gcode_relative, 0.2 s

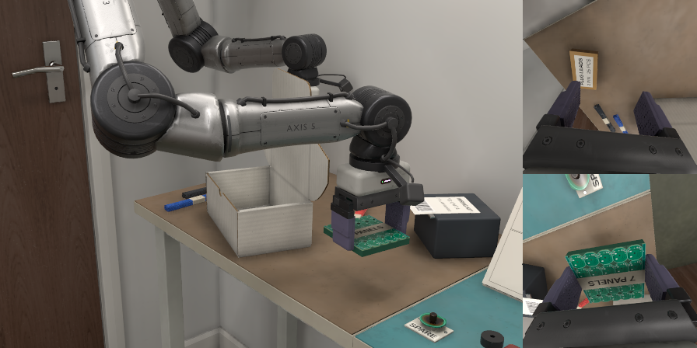R 453 -347 108, 0 1 -100, -88 -48 -1, 86. L 395 158 126, 0 0 -100, 9 -100 0, 76. Base. Camera 277 -1170 480, 2 95 -32, 100 -2 0

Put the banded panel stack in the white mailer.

T1 G91 G1 X-44.3 Y7.1 Z12.5 A-0.1 B-0.4 C-2.1 S77.9
T2 G91 G1 X-17.2 Y29.6 Z-27.8 A-0.1 B0.0 C2.5 S76.0
